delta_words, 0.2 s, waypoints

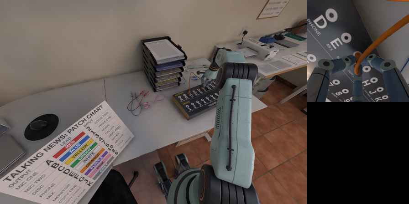R 417 568 625, 0 100 0, 56 0 83, 8, tips 0 -13 146, 10 6 146, -10 6 146. Base. Camera 1393, 0 79 62, 100 0 0

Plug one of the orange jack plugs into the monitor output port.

R down 7 tipaway 0 close 8t500508497i489492494m513492493 B500500500
